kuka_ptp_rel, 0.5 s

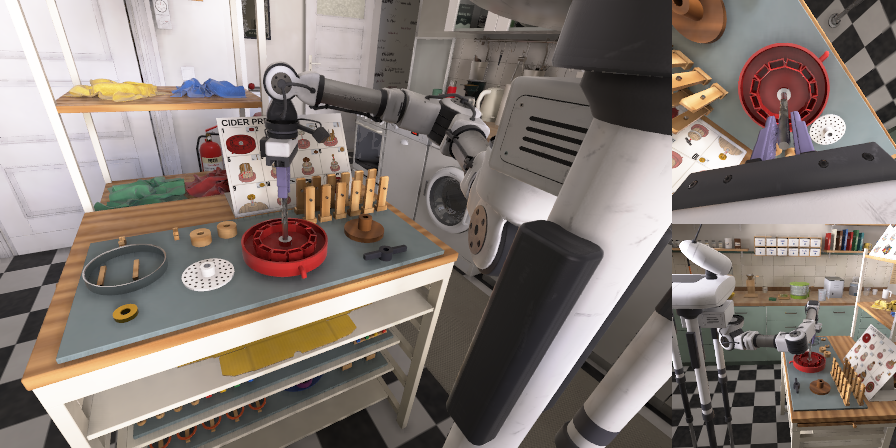R joints 31 98 -78 106 -79 99 -167, 677 181 186, 0 0 -100, -90 45 0, 20. Torso joints 667. Base. Camera 31 349 477, 79 -37 -49, -39 -92 5

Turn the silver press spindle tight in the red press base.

PTP_REL {A1 0.35, A2 1.28, A3 -0.83, A4 0.31, A5 0.90, A6 -1.23, A7 17.22}
GRIP(0.4)
